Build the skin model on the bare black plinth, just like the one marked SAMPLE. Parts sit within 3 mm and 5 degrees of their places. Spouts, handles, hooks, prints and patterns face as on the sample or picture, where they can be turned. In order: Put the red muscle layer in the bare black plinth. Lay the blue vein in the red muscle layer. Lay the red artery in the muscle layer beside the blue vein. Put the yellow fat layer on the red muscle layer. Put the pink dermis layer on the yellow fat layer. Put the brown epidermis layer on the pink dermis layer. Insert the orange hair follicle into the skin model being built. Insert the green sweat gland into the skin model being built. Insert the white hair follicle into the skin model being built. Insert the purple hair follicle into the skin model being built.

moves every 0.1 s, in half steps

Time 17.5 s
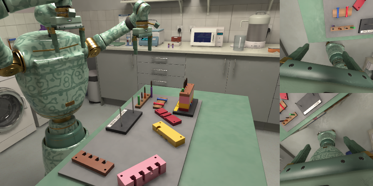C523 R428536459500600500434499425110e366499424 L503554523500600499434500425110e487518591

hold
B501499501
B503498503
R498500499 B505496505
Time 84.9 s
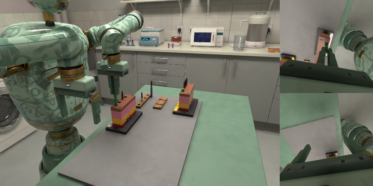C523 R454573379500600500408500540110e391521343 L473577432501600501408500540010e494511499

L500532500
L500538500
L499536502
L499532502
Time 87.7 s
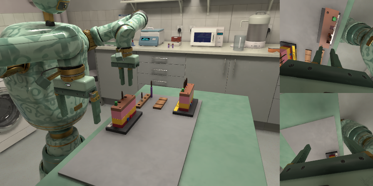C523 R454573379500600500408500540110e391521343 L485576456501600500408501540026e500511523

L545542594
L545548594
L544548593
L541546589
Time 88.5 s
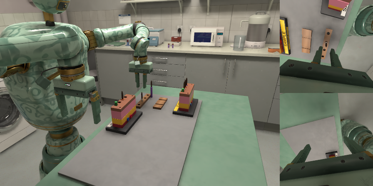C523 R454573379500600500408500540110e391521343 L499592487500600500408500540026e499526557

L502502505
hold
hold
L498510499
L498522499
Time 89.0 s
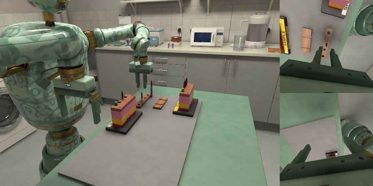C523 R454573379500600500408500540110e391521343 L499593487501600500408501540026e499527558

L498536499
L500546500
L499548502
L499542502
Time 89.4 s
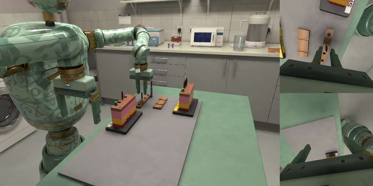C523 R454573379500600500408500540110e391521343 L499602487500600500408500540026e499532557

L498528499
L500514500
L499506502
hold
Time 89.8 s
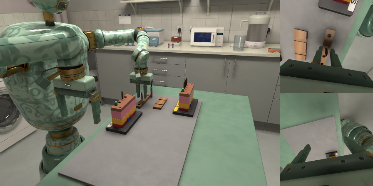C523 R454573379500600500408500540110e391521343 L499606487500600500408500540026e500534557

hold
L498498499500500500474
hold
L500498500
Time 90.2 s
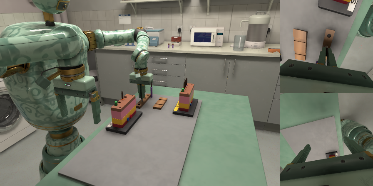C523 R454573379500600500408500540110e391521343 L499606487500600500408500540006e500534557

hold
hold
hold
L500486500
L498472499
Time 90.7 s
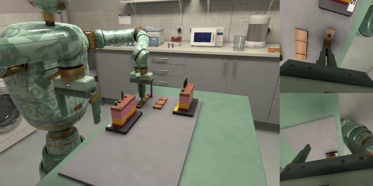C523 R454573379500600500408500540110e391521343 L499604487501600500408501540006e500534557

L495450493
L492432485
L481424462
L471424441499500502500
